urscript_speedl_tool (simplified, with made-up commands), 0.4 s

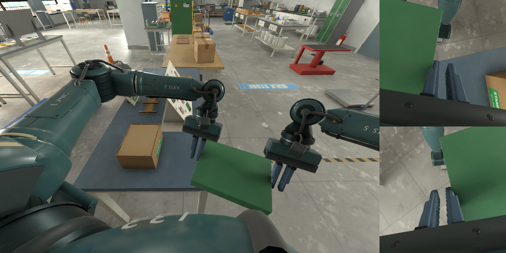R 244 387 177, -18 88 -44, -91 2 41, 12. L 20 380 270, -20 88 -42, -92 -2 40, 12. Base. Head 23 43. Camera 583, 0 68 73, 100 0 0

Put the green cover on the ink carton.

right: speedl(in_tool([0.000, 0.000, 0.000, 0.00, 0.00, 0.00]), a=5)
right: rq_move(223)
left: speedl(in_tool([0.000, 0.000, 0.000, 0.00, 0.00, 0.00]), a=5)
left: rq_move(223)
set_base([-0.005, 0.018, 0.084])
set_head([0.00, 0.00])
